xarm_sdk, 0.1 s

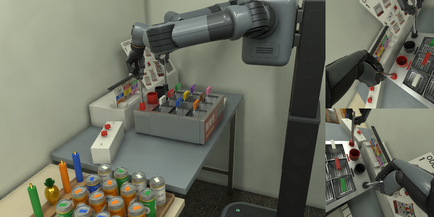R 591 -208 295, -20 -13 -97, 80 54 -24, 1, tips 16 36 123, 25 59 125, 6 48 122, -13 41 58. L 596 64 296, -20 12 -97, -85 47 23, 1, tips 16 -38 123, 25 -61 124, 6 -51 122, -13 -41 58. Base. Camera -80 1285 741, 39 -83 -40, -91 -40 -5
right.set_servo_cartesian([591.5, -208.1, 295.4, -166.3, -0.1, 124.0])
right.set_gripper_position(6)
right.move_thumb(15.6, 36.2, 122.9)
right.move_index(24.5, 58.6, 125.1)
right.move_middle(5.6, 48.1, 121.5)
right.move_ring(-13.4, 41.4, 57.5)
left.set_servo_cartesian([596.4, 63.8, 295.7, 166.6, 0.6, -119.1])
left.set_gripper_position(10)
left.move_thumb(16.5, -38.3, 122.5)
left.move_index(24.8, -60.8, 123.9)
left.move_middle(5.6, -51.1, 122.4)
left.move_ring(-13.3, -40.7, 57.9)
base.move(0.0, 0.0, 0.0)

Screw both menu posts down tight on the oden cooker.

right.set_servo_cartesian([592.0, -208.7, 294.2, -166.3, 0.4, 99.5])
right.set_gripper_position(0)
right.move_thumb(22.3, 67.4, 107.9)
right.move_index(22.5, 37.8, 116.1)
right.move_middle(5.6, 44.1, 119.5)
right.move_ring(-13.3, 41.6, 57.3)
left.set_servo_cartesian([595.1, 58.2, 296.5, 166.8, -0.1, -146.6])
left.set_gripper_position(0)
left.move_thumb(20.8, -66.8, 108.7)
left.move_index(23.8, -44.8, 118.0)
left.move_middle(5.6, -42.1, 116.9)
left.move_ring(-13.3, -41.4, 57.2)
